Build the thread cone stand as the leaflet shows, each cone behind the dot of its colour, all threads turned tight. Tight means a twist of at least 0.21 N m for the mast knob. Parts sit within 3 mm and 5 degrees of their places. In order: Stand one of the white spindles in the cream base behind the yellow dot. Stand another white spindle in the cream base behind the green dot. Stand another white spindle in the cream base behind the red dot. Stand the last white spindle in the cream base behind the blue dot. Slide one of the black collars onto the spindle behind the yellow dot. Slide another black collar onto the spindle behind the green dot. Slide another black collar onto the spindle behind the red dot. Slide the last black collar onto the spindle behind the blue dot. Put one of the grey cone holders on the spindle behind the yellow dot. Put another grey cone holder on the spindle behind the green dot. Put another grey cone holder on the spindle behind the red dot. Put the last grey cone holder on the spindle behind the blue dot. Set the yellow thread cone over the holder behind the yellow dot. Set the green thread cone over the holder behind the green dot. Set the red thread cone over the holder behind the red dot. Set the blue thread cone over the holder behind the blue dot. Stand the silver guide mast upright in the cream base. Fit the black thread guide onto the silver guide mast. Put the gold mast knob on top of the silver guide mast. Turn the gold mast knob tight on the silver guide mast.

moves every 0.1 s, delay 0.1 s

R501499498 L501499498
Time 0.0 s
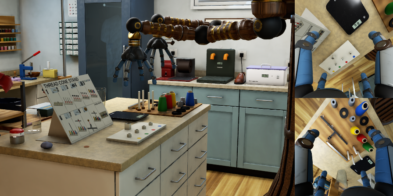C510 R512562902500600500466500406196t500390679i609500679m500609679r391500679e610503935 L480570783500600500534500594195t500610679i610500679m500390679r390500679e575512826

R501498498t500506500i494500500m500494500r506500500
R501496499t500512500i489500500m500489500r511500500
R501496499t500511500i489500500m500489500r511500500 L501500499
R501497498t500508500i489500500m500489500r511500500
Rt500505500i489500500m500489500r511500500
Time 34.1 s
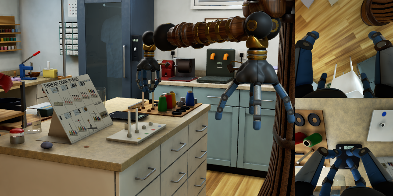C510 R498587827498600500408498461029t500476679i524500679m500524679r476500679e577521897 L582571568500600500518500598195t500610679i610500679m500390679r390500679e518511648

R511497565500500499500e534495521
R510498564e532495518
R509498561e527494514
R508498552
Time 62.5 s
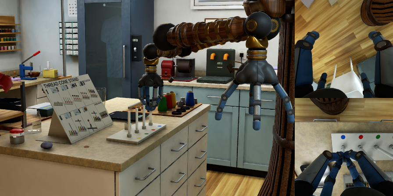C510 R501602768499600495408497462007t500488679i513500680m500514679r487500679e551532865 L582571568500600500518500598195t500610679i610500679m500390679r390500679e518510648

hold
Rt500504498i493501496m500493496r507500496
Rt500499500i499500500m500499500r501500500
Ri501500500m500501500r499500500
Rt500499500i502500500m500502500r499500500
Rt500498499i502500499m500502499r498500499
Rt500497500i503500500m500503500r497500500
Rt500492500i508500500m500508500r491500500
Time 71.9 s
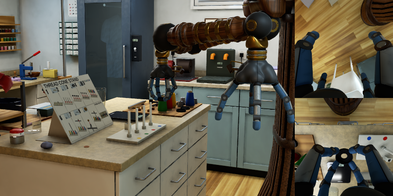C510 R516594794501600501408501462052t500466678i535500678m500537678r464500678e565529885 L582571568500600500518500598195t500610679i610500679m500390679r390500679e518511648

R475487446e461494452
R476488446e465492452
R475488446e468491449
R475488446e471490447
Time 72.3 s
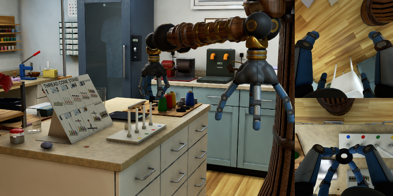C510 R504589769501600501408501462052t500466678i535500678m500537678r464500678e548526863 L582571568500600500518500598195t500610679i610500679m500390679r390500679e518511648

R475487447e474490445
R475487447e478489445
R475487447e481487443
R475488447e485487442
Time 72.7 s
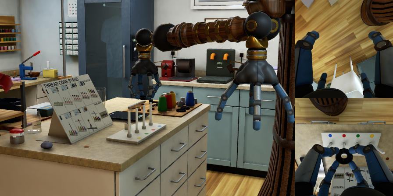C510 R493583744502600501408502462052t500466678i535500678m500537678r464500678e536521838 L582571568500600500518500598195t500610679i610500679m500390679r390500679e518511648

R475488448i484501493r517500493e489488441
R476490451e493488442
R480498459
R485507469
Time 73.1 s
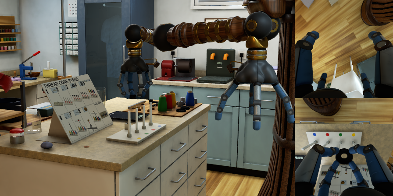C510 R482579720502600501408502462052t500466678i535500678m500537678r464500678e531515812 L582571568500600500518500598195t500610679i610500679m500390679r390500679e518510648

R490517481
R494524491
R497522498
R499515502
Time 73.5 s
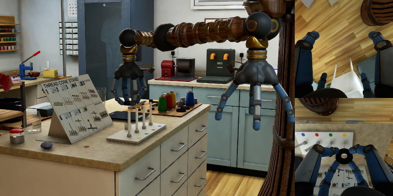C510 R477585709501600501408502462052t500466678i535500678m500537678r464500678e532517798 L582571568500600500518500598195t500610679i610500679m500390679r390500679e517510649

R501506502
hold
hold
R501500501
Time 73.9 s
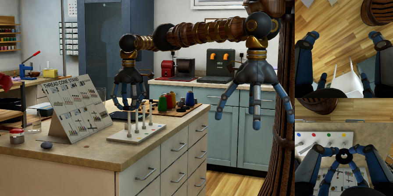C510 R477590709500600500408501462052t500466678i535500678m500537678r464500678e532519798 L582571568500600500518500598195t500610679i610500679m500390679r390500679e518510648

hold
hold
hold
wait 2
R503503502e500499497
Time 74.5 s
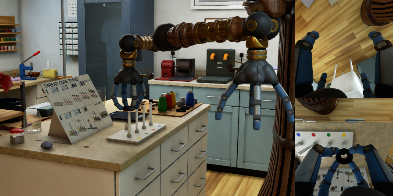C510 R477590709500600500408500462052t500466678i535500678m500537678r464500678e532519798 L582571568500600500518500598195t500610679i610500679m500390679r390500679e518510648

R504509503
R503518503
R502528502
R501536501
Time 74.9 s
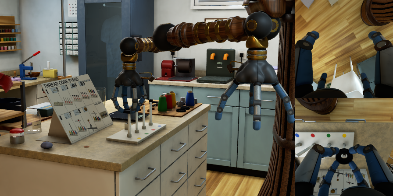C510 R477594710500600500408500462052t500466678i535500678m500537678r464500678e533521799 L582571568500600500518500598195t500610679i610500679m500390679r390500679e518510648

R501539500e505517490
R502533500500500501500
R502525501m500482493r517501493
R501518502
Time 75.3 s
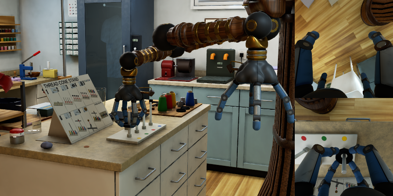C510 R477611710500600501408501462052t500466678i535500678m500537678r464500678e535529797 L582571568500600500518500598195t500610679i610500679m500390679r390500679e518510648

R501513501
R502511501
R502510501
R501509501
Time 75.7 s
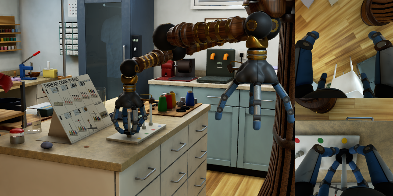C510 R477618710500600501408500461052t500466678i535500678m500537678r464500678e536532796 L582571568500600500518500598195t500610679i610500679m500390679r390500679e517510648

R501508501
R501505501
hold
hold
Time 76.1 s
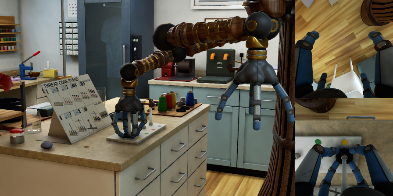C510 R477622710500600501408500462052t500466678i535500678m500537678r464500678e537534795 L582571568500600500518500598195t500610679i610500679m500390679r390500679e517510648

hold
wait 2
R503498501
R503497501
hold
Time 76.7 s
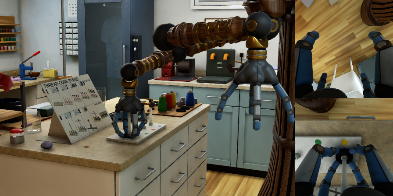C510 R477622710500600500408500462052t500467678i535501678m500537678r464501678e537534795 L582571568500600500518500598195t500610679i610500679m500390679r390500679e517510648

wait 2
Rt500506498i492500497m500491497r509500497
Rt500499500i499500500m500499500r501500500
Ri501500500m500501500r499500500
Rt500499500i501500500m500501500r499500500
Rt500498499i502500499m500502499r498500499
Rt500497500i502500500m500502500r498500500
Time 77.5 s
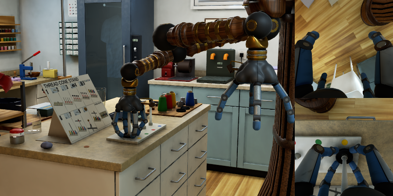C510 R478621710500600500408500462056t500465679i537501678m500540679r462501679e536534795 L582571568500600500518500598195t500610679i610500679m500390679r390500679e517510648

Rt500492500i507500500m500507500r493500500
Rt500492500m500506500
Rt500494500m500503500
Rr498499500
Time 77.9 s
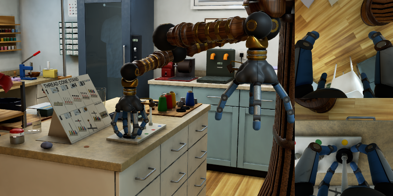C510 R478621710500600501408500462070t500456678i543501678m500546679r456501679e536534795 L582571568500600500518500598195t500610679i610500679m500390679r390500679e517510648

R501496501
R501491501
R502482502e496489499
R502471502
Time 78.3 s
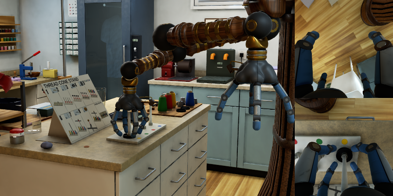C510 R478619710500600500408500462071t500455678i545501678m500545679r455500679e536534796 L582571568500600500518500598195t500610679i610500679m500390679r390500679e517510648

R503460506
R507454510
R510453520e494480523
R515458531e496483535
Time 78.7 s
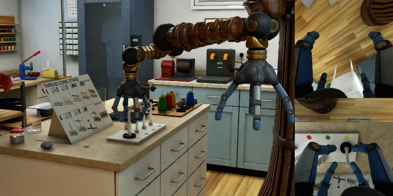C510 R479601713499600500408499461071t500455678i545501678m500545679r455500679e534527802 L582571568500600500518500598195t500610679i610500679m500390679r390500679e517510648

R520467542500499499500e499490544
R524479551e504497552
R526488557e509502556
R528495559e514506557
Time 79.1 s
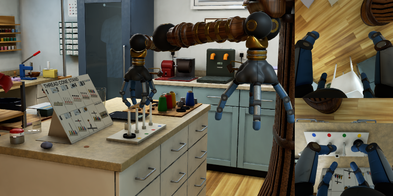C510 R488589732498600500408499461071t500455678i545501678m500545679r455500679e533522824 L582571568500600500518500598195t500610679i610500679m500390679r390500679e517510648

R528499559501499498500e518507556
R528500559e521507554
R529500559e524506552
R529500559e528505552
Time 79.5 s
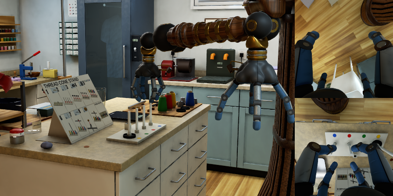C510 R499588758499600500408499460071t500455678i545501678m500545679r455500679e541524851 L582571568500600500518500598195t500610679i610500679m500390679r390500679e518511648

R528500559500499499500e532505551
R528500560e536503551
R528500560e538501547
R528500559e541501545
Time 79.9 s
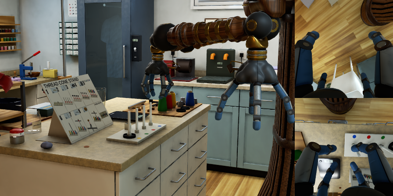C510 R512588787499600500409499459071t500455678i545501678m500545679r455500679e561526881 L582571568500600500518500598195t500610679i610500679m500390679r390500679e518510648

R528500558e544501542
R528500559501499499500e547499540
R528500559e551498538
R528500559e554497535
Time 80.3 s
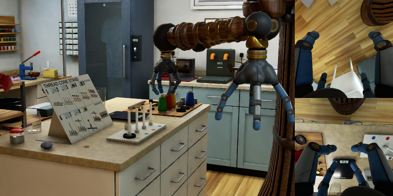C510 R522588810499600500409499458071t500455678i545501678m500545679r455500679e576526895 L582571568500600500518500598195t500610679i610500679m500390679r390500679e518511648

R528499559500499499500e556496531
R528499559e558494528
R528500559
R528500559
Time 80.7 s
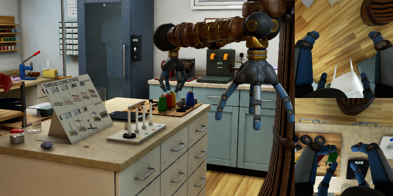C510 R534588835499600499410499457071t500455678i545501678m500545679r455500679e603525910 L582571568500600500518500598195t500610679i610500679m500390679r390500679e518511648

R527500555501500499500
R524499549e548492510
R519503539e537493506
R514510528501499499500
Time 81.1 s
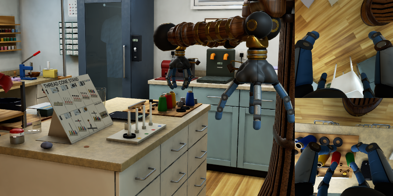C510 R544588859499600500410499457071t500455678i545501678m500545679r455500679e629523917 L582570569500600500518500598195t500610679i610500679m500390679r390500679e518511648

R508513517
R503513507
R502509502
R501503500
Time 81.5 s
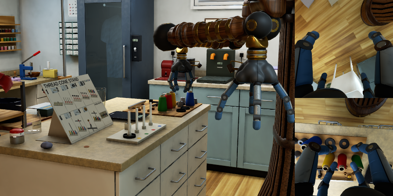C510 R547594865500600500410500456071t500455678i545501678m500545679r455500679e637524918 L582571569500600500518500598195t500610679i610500679m500390679r390500679e518511648

hold
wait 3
R501500500
hold
R500500499
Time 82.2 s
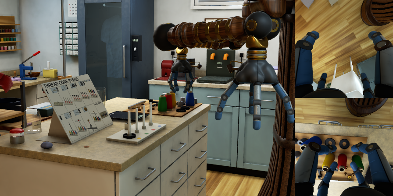C510 R547594865500600500410500456071t500455678i545501678m500545679r455500679e637525918 L582571569500600500518500598195t500610679i610500679m500390679r390500679e518511648

hold
R501500500
hold
hold
R501504499
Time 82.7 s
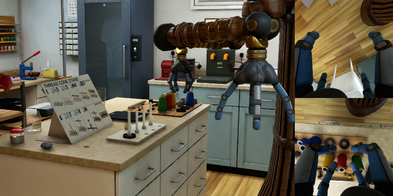C510 R547595865500600500410500456071t500455678i545501678m500545679r455500679e637525918 L582571569500600500518500598195t500610679i610500679m500390679r390500679e518511648

R501510499
R501521498
R501530498
R502538499
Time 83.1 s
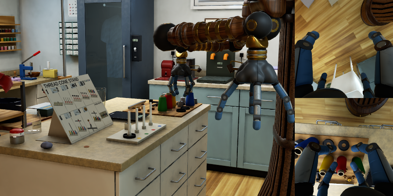C510 R547602864500600500410500456071t500455678i545501678m500545679r455500679e637528917 L582571569500600500518500598195t500610679i610500679m500390679r390500679e518511648

R502543500e502520494
R501539500
R501531500
R501521500
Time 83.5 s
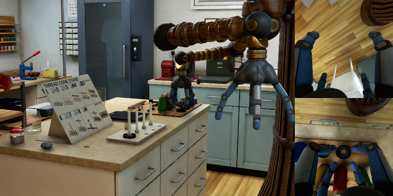C510 R547619864501600500410501456071t500455678i545501678m500545679r455500679e638536914 L582571569500600500518500598195t500610679i610500679m500390679r390500679e518511648

R501512500500500501500
R502505500
Ri501499501
hold
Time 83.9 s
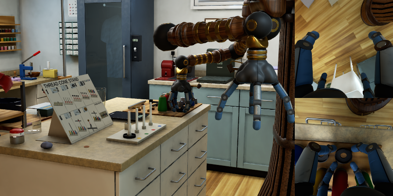C510 R547624864500600500410500456071t500455678i544501678m500546678r455500678e639540913 L582571568500600500518500598195t500610679i610500679m500390679r390500679e518511648

Rt500501500i498499500m500497500r503500500
Rt500506498i492499497m500491497r509500497
Rt500510497i485499495m500484495r516500495
Rt500511496i484500494m500484494r516500494
Rt500508497i488500496m500489496
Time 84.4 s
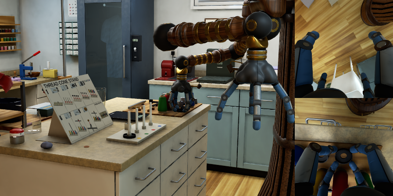C510 R547624864500600500410500456057t500461677i537500676m500537676r463500676e639540913 L582571569500600500518500598195t500610679i610500679m500390679r390500679e518511648

Rt500507498r511501496
hold
hold
R500494500t500506498
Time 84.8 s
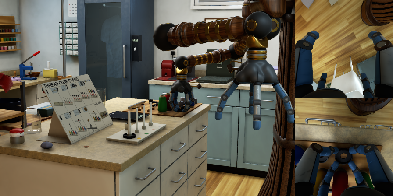C510 R547624864500600500410500456053t500463676i536500676m500535675r464500676e639540913 L582571569500600500518500598195t500610679i610500679m500390679r390500679e518511648

R500486500r511500496
R500475498
R500466496
R496461490e486482506
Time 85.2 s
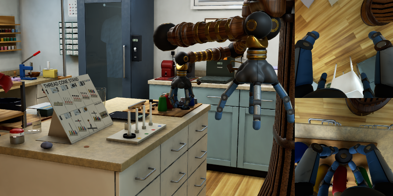C510 R547616864500600500410500456053t500463676i536500676m500535675r464500676e638538914 L582571569500600500518500598195t500610679i610500679m500390679r390500679e518511648

R493461483500501500500e478483504
R487465472500502499500e466489501
R482471461499503499500m500491497e454495496
R477480450499503500500e444500490
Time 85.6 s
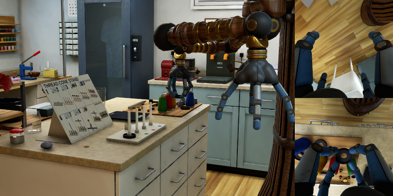C510 R542600854500600500409500458053t500463676i536500676m500535675r464500676e629531916 L582571569500600500518500598195t500610679i610500679m500390679r390500679e518511648

R474487444500504500500
R473491441500504500500
R473492440500504500500i488501496
R474493440499504500500e437503469
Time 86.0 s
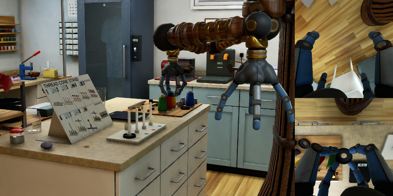C510 R531594829500600500407500464053t500463676i536500676m500535676r464500676e603532909 L582571568500600500518500598195t500610679i610500679m500390679r390500679e518511648

R474493441499504501500e441501466
R473492442500504501500e443500462
R473493442500503501500e445499458
R473493442499503501500e450499455
